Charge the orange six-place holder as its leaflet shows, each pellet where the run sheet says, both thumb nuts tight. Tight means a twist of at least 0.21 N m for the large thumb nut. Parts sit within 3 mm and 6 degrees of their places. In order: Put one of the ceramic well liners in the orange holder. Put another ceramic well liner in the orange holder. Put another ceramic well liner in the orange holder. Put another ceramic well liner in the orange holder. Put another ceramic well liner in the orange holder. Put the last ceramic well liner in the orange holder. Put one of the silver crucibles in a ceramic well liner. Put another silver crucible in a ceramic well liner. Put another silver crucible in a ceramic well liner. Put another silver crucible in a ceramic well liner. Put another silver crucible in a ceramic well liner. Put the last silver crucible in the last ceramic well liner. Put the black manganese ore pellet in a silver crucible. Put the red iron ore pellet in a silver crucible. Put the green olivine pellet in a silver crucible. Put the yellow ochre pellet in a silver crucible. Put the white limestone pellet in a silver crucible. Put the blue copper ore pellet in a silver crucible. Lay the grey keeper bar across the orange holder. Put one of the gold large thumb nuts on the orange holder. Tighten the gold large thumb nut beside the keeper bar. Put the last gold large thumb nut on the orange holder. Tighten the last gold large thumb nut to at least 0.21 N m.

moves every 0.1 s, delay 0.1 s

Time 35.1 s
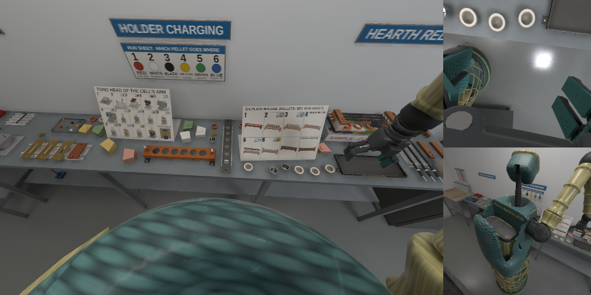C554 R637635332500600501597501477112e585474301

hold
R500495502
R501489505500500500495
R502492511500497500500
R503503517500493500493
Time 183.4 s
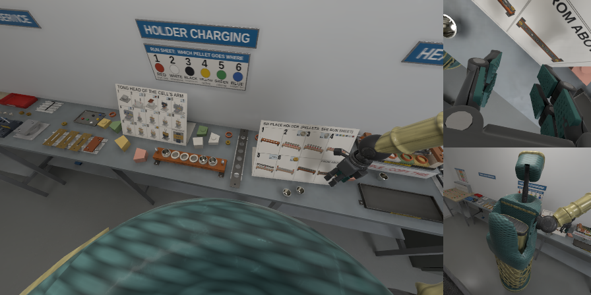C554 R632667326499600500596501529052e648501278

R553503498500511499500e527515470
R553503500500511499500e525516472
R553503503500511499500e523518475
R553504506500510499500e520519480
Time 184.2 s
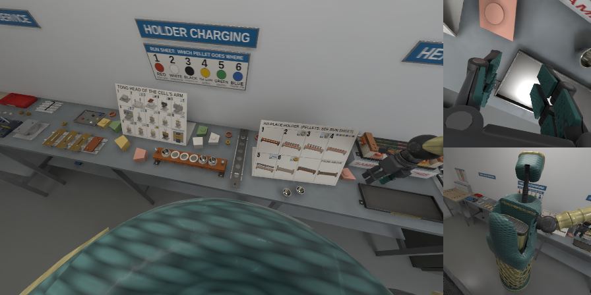C554 R679671331499600500600501497052e668519258

R548505518501510499500e510524504
R546506518501510499500e508524506
R539507515501508499500e506522508
R528507512500505499500e504518509
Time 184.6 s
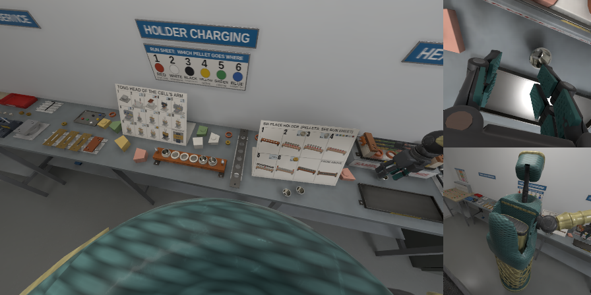C554 R697673338499600500599501484052e671527259

R516505508500503499500
R505502505
hold
hold
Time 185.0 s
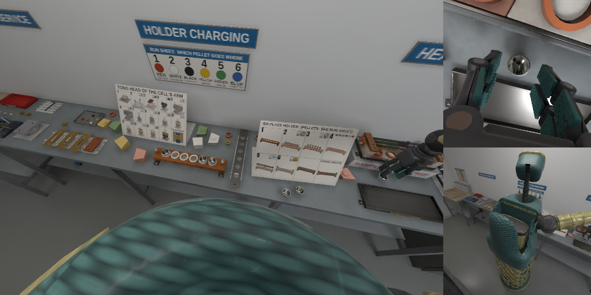C554 R703676340499600500598501480052e672533262

hold
R499499500
hold
hold
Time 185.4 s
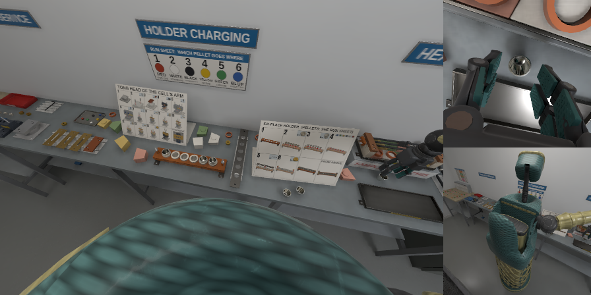C554 R703675340500600500598500480052e673533262

hold
hold
R498498500
hold
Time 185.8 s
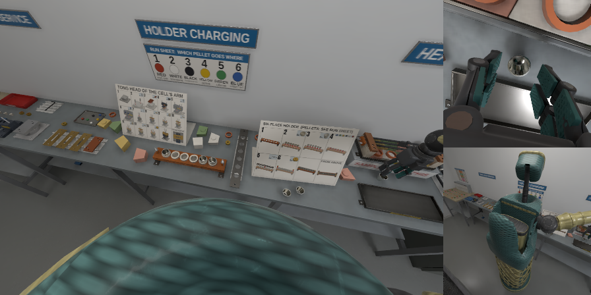C554 R703675340500600500598500480052e672533262

R499500500
R501506498
R502513497
R501517498
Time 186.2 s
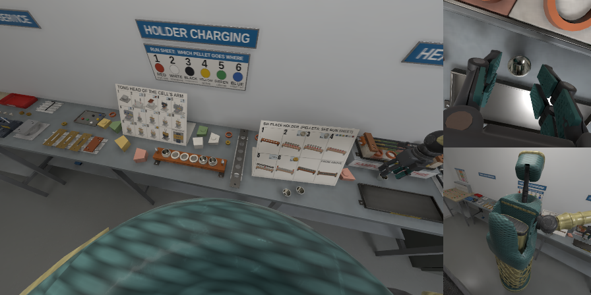C554 R704678340500600500598500480052e673534262

R500518499
R499515500
R499511500
R499505499
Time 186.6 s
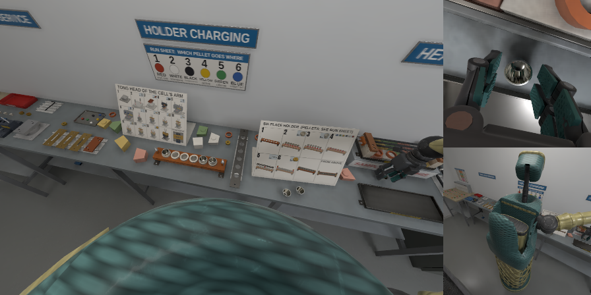C554 R704685339500600500598500480052e673538265

hold
R499499500
R499499500500500500477
hold
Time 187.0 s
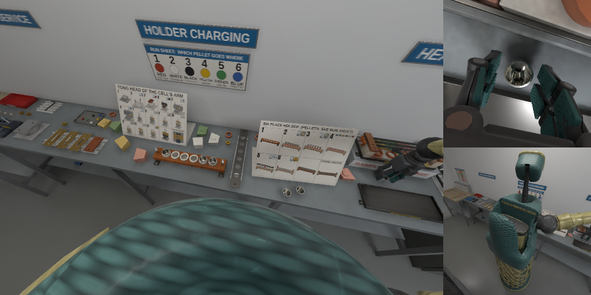C554 R704685339500600500598500480052e673539265

hold
hold
hold
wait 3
R499488500
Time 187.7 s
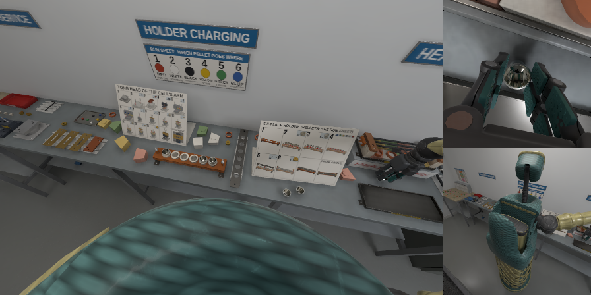C554 R704685339500600500598500480033e673539265

R497476499e499485488
R492467498500498500500e498478484
R487465495500496500500e497476484
R480470494500495500500e495475486
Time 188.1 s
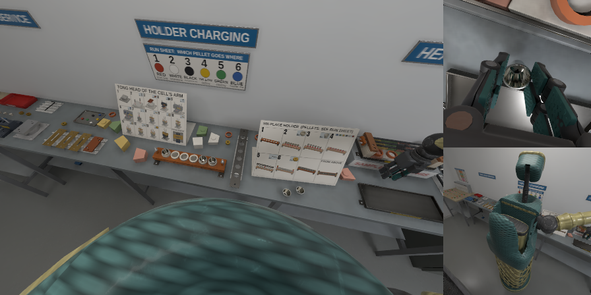C554 R702675339500600500598500482033e672530259

R474480491499495500500e495479489
R466488488499493500500
R459493485499492500500
R454496482500491500500
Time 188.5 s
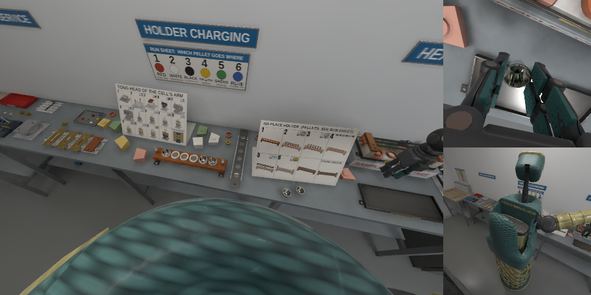C554 R690667334500600500600500491033e669520256

R450496484500491500500e489478500
R447496486499491501500
R446496489499491501500
R446497492499490501500e482480517
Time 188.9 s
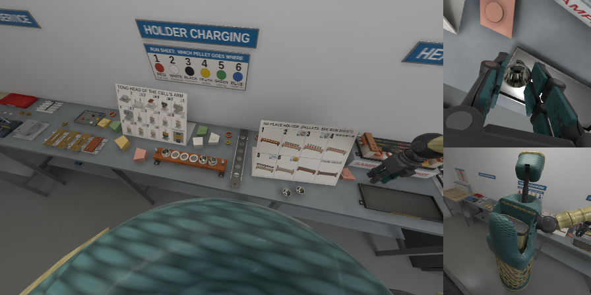C554 R668666328500600500600500505033e663509259

R446497495499490500500e481482520
R445497497500490500500
R444497501500490501500
R444497504500491501500e475487530
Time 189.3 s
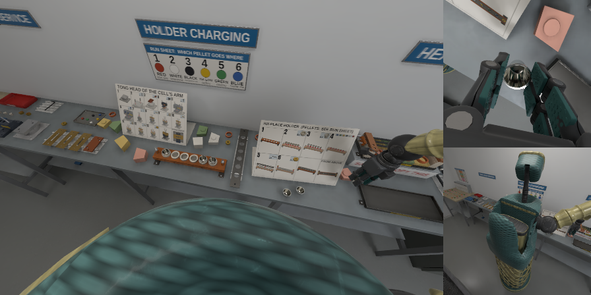C554 R644665325501600500598499520033e652501271

R445496507500491501500e474488531
R446497509500490501500e471489533
R446497510500490501500e468491534
R446497512500490500500e467493533
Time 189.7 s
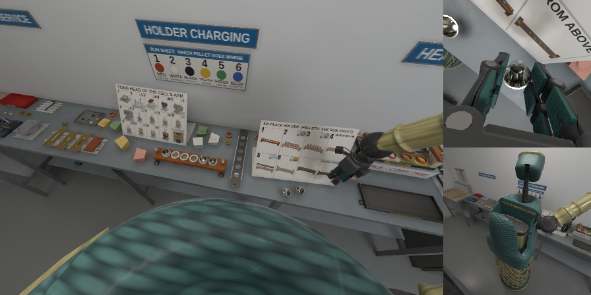C554 R624664328500600500595500532033e642497282

R446496513500490500500
R447497513500491501500
R446497512500491501500e466496528
R446497512500490501500e466497526
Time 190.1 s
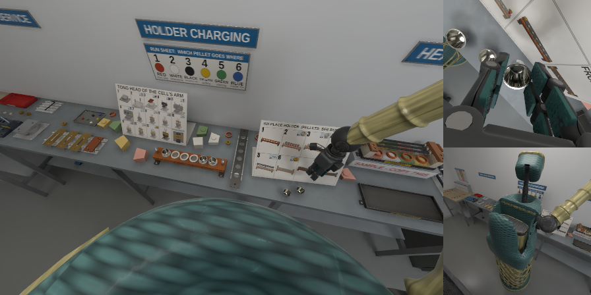C554 R598662333501600500588500547033e622493300

R446497512500490501500e466498524
R446497512500490501500e467499523
R447497512501491501500e468499520
R447497513501491501500e469502519
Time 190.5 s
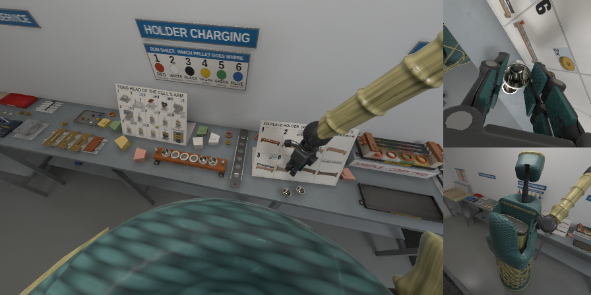C554 R575661338500600500580500560033e606492310

R446497512500490501500e470504518
R446497512500490501500e471504517
R446497512500490500500e472505516
R446497513500490500500e473507516
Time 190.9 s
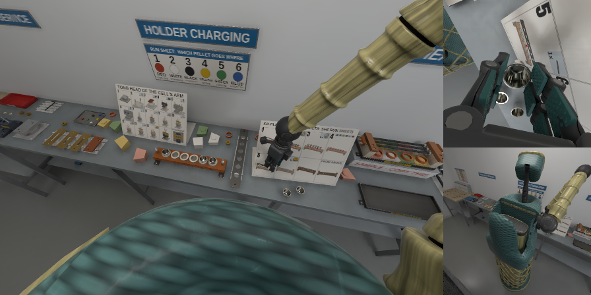C554 R555660342500600500572500569033e595493317

R446497512500490501500e474508515
R447497512500491501500e475508514
R447497512500491501500e475509514
R447497512500491501500e475510514
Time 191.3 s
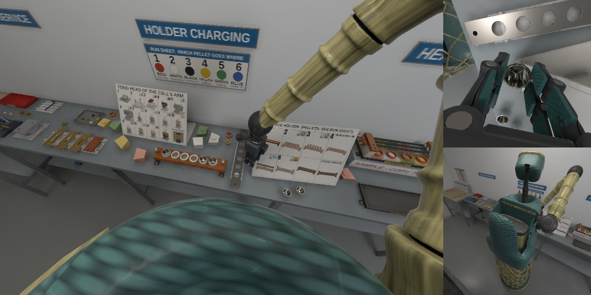C554 R529658348501600500560500580033e580497325

R447497511500490501500e475511513
R446497511500490501500e474513513
R446497512500490501500e474514513
R447498512501491501500e473514512
